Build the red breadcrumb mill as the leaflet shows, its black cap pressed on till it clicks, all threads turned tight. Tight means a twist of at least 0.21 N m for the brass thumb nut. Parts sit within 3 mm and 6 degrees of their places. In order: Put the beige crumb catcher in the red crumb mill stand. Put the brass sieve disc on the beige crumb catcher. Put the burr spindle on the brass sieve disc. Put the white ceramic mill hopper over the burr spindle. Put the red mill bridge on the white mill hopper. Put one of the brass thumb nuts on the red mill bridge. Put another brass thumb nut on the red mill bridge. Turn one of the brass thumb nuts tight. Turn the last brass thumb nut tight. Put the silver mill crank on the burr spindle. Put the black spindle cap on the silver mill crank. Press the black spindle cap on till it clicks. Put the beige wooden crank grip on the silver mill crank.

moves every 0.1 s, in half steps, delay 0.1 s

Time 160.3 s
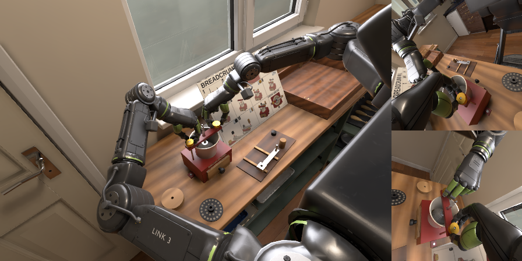C544 R502626391499600500400499499018t514531624i525566626m505562624r490540560l479539555e601574405 L478626373500600502402501481005t504459621i524435626m506443624r490457556l478458551e451597298

Rt504524491r500501497l500501498 Lt511506503r500501504l501501503
R499496494500512500500 Lt511506503r500501503l500501503
R499496494500526500500t503523492i497483495m501492497r500501498l500501499e494488499 Lm500499500r500501503l500501503
R499496494502532500500m501493497l500501499 Li499504499
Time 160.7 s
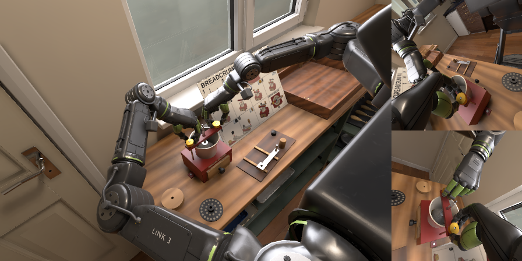C544 R502626391499600500400499503018t514531624i525565626m505561624r490541557l478540552e601574405 L477626373500600502402501481009t505463622i524435626m506441625r490459561l479460555e451597298

R499496494502534500500t505522492i496485495r500501499l500501499 Lt510503502r500500502
R499496494500536500500t506520493i497487495m499493497r499501499 Lr500500502l501500501
R499496496500536500500t507515496i497490497m499495498 Lt505497500
R500496498500534498500t510517495i498490497m499493498e480490497 Lt503493498i499507498m500502499r500500499l501500500
